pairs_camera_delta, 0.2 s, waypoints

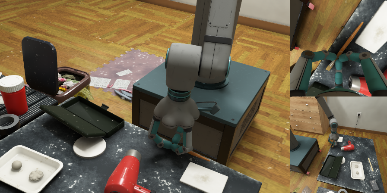R 80 149 884, -4 84 55, -49 46 -74, 7, tips 0 -18 161, 9 6 162, -9 6 162. Camera 622, 4 -83 -55

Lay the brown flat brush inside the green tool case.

position x=+1 y=-16 z=-11 rotation rx=+0.2 ry=+0.0 rz=+0.0 grip=-7 thumb thumb_x=+0 thumb_y=+4 thumb_z=-2 index index_x=-4 index_y=-3 index_z=-4 middle middle_x=+5 middle_y=-4 middle_z=-4
